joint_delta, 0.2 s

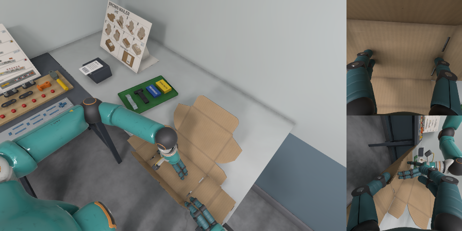R joints 18 58 -11 115 119 -59 -63, 381 -153 80, 11 94 -34, 5 33 94, 60, tips 0 -39 146, 12 38 147, -12 38 146. L joints 81 34 -64 96 73 -92 -15, 466 29 17, 9 -1 -100, 1 100 -1, 126, tips 0 76 145, 12 -74 147, -12 -73 147. Torso joints 474. Base. Camera 240 -182 759, 44 41 -80, 70 -72 2

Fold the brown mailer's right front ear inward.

R560479465473476505526499t500499500i500500500m500500500 L493502499497499507494500t500499501i500501500m500500500 B500500500
